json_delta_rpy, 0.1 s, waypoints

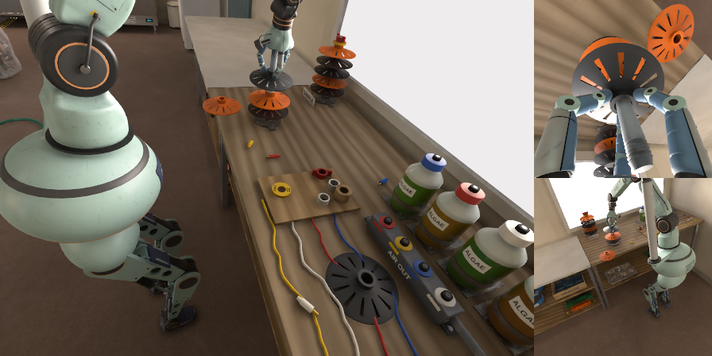R 517 137 997, 7 23 -97, 25 94 24, 35, tips 0 -26 146, 23 12 146, -23 12 146. Base. Camera 6 -614 1324, 44 60 -67, 85 -51 10

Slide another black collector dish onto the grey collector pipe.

{"arm": {"position": {"x": -0.3, "y": -0.8, "z": 1.6}, "rotation": {"roll": 9.1, "pitch": -2.3, "yaw": -0.2}, "grip": 0.14, "thumb": {"thumb_x": 0.0, "thumb_y": 3.9, "thumb_z": -1.1}, "index": {"index_x": -2.5, "index_y": -0.7, "index_z": -1.1}, "middle": {"middle_x": 2.9, "middle_y": -2.3, "middle_z": -1.1}}, "base": {"forward": -0.3, "left": 0.4, "turn_left": 0.0}}
